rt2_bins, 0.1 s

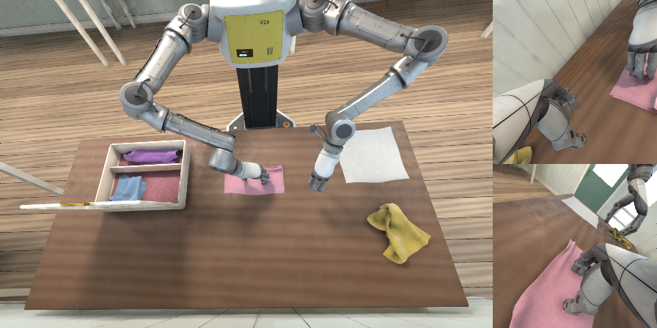R 577 -36 16, 0 0 -100, 0 100 0, 58, tips 12 13 134, 25 87 135, 6 88 135, -11 89 131. L 626 209 102, 0 0 -100, -91 42 0, 53, tips 13 -17 134, 25 -85 135, 6 -86 136, -11 -86 132. Base. Camera 993 12 999, -44 -7 -89, 1 100 -9

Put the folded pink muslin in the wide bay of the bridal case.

0 128 128 128 128 128 128 135 128 128 128 128 127 128 128 128 128 128 127 128 128 128 128 128 128 128 125 128 128 128 128 128 128 128 128 128 128 128 128 128 128 128
